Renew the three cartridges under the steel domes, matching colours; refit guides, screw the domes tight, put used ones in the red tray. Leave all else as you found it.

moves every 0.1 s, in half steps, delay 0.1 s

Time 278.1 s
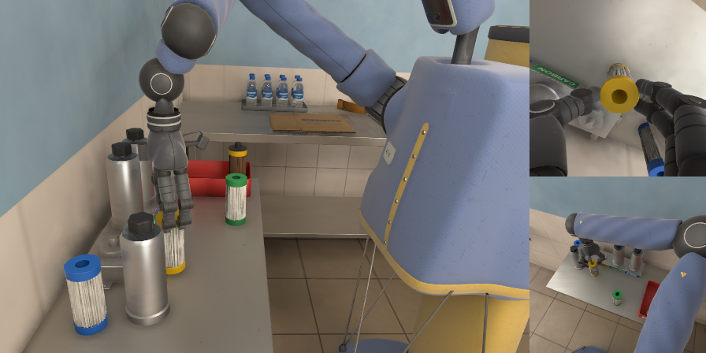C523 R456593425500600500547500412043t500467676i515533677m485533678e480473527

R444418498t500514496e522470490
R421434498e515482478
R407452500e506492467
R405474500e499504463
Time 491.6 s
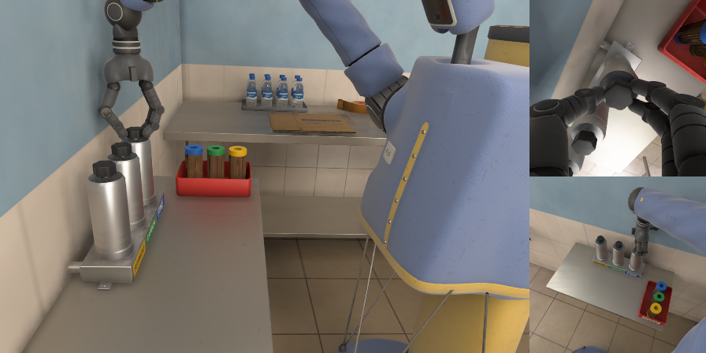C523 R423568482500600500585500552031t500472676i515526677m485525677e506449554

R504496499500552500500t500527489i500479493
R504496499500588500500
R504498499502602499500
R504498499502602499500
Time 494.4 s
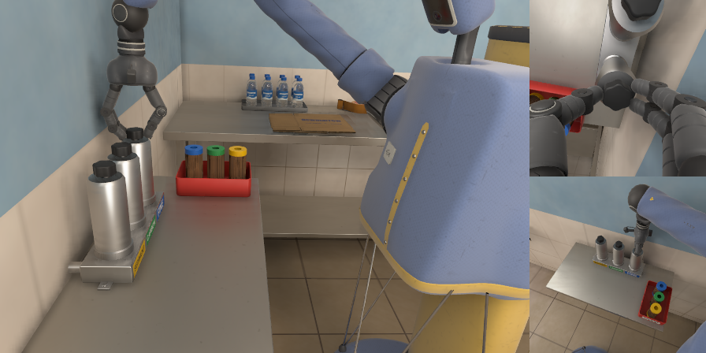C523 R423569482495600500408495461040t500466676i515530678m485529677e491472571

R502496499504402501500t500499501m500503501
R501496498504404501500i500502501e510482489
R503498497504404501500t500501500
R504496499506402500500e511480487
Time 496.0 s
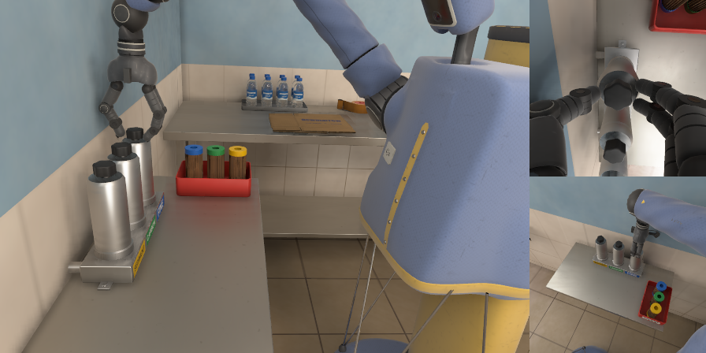C523 R423569482495600500599505514046t500465676i515534678m485534678e505452559

R500498500502454493500i500495500m500495500e492502486
R499498498499488490500t500509498i500492498m500493498
Rt500504500i500495500m500495500
Rt500499500i500495500
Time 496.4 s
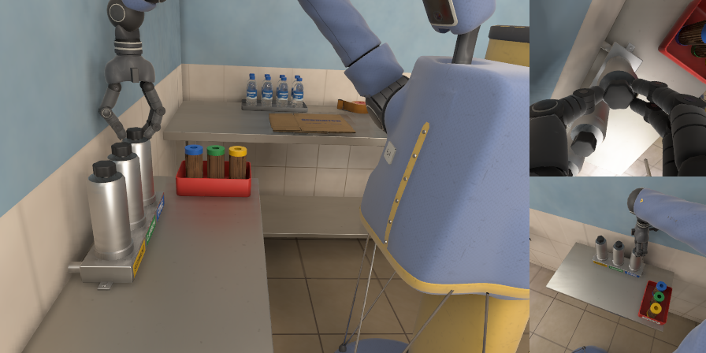C523 R423569482500600500586500552035t500470676i515528678m485528678e505451555

Rt500506499i500495499m500496500
Rt500518494i500487495m500488496
R501498498500516500500t500521492i500486494m500487495e482520511
R502498499502554499500t500522492i500485495m500486495
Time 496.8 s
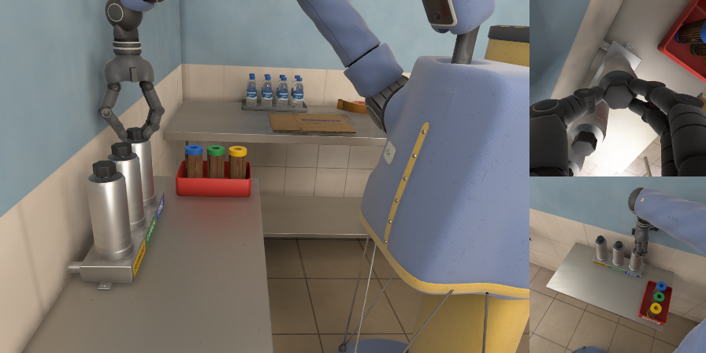C523 R423569482500600500586500551031t500471676i515526678m485525678e505451555

R504498499500586500500t500523491i500482494m500484495
R504498499500600500500t500525491i500481494m500483495
R504498499502602499500t500527489i500479493m500481493
R503498497502602499500t500529488i500479492m500480493e474530513
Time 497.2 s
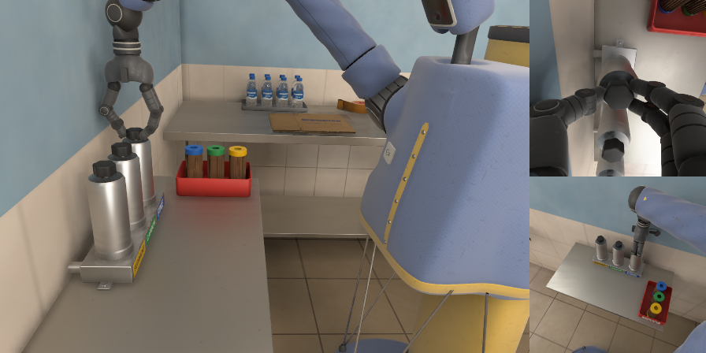C523 R423569482500600499600500498030t500473676i515525678m485525677e500457561

R505498497500600500500
R505498497500598500500e479528514
R503498497502598499500
R503498497502598499500
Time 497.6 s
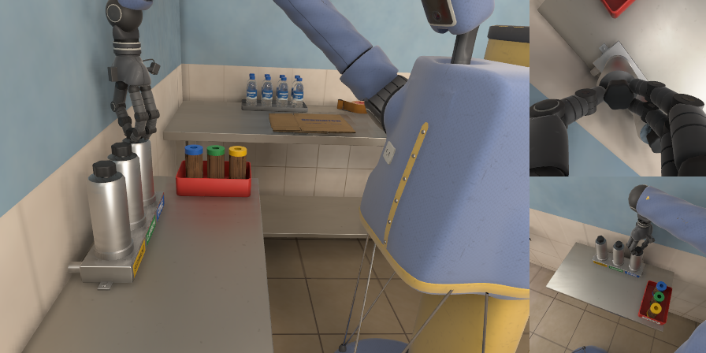C523 R423569482500600500571500430029t500473676i515525677m485524677e496463565

R503498495500596500500e480528511
R503498495500596500500
R503498495500596500500e481524507
R503498495500596500500
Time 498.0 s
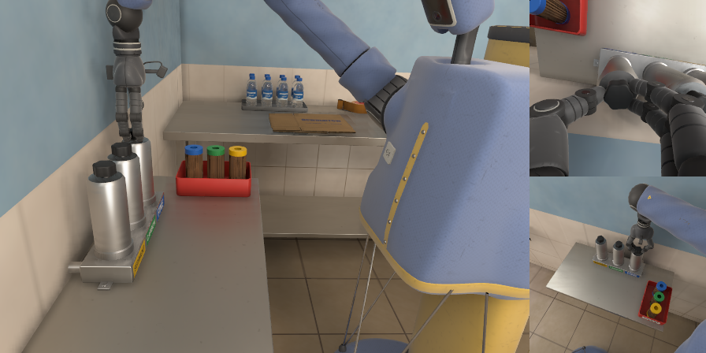C523 R423569483500600500506500400029t500473676i515525677m485524677e492468567

R503498495500596500500e485522506
R503498495500588500500e502496491
R501496496502578499500e519468478
R500496494500574500500e518468481
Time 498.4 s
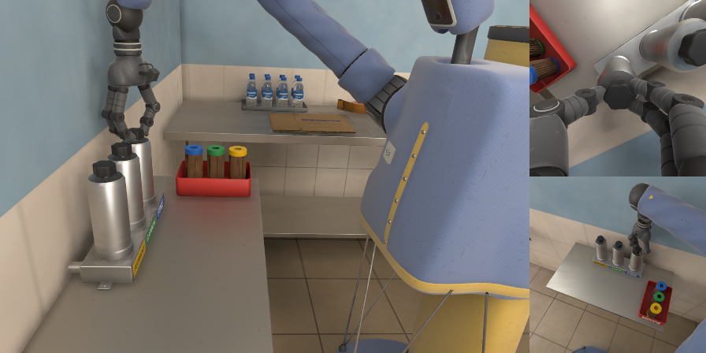C523 R423569483500600500440500420029t500473676i515525677m485524677e491470568

R501496496501572502500
R501496496501572502500e491514504
R501496496500572500500
R501496496500546500500
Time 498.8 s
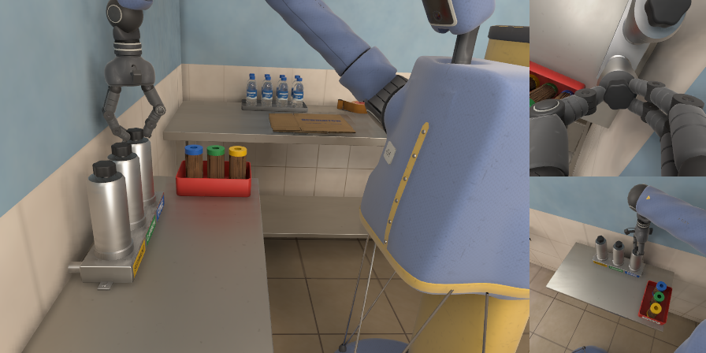C523 R423569482500600500407500464029t500472676i515525677m485524677e493467566

R499496496500518500500
hold
hold
R501498498500500500500
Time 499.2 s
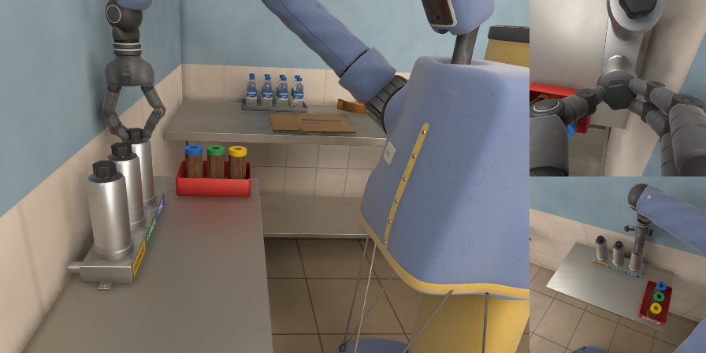C523 R423569482500600500402501483029t500473676i515524677m485524677e492469567

hold
hold
hold
R501498498500500500500
hold
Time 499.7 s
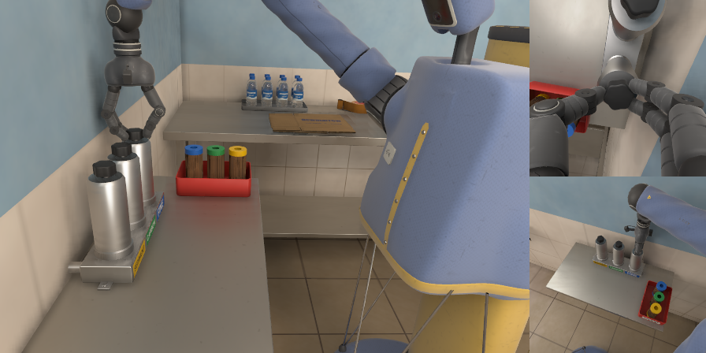C523 R423569482501600500402501481029t500473676i515525677m485524677e492469567

hold
hold
R501496498t500522492i500485495m500485495e501496498
R499496496500500500500t500508498i500495499m500495499e505490495
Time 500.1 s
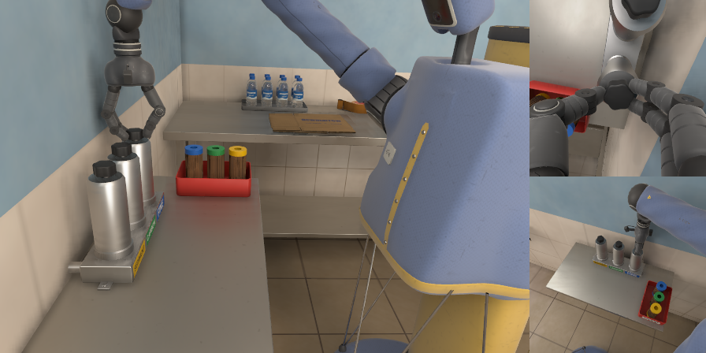C523 R423569482501600500402501480029t500473676i515525677m485524677e492469567

Rt500499500i500501500m500501500e503494495
R501494496t500498500i500502500m500502500
R501478498t500498500i500504500m500503500e512484491
R505458497501498502500t500497500i500504500m500504500e522472490
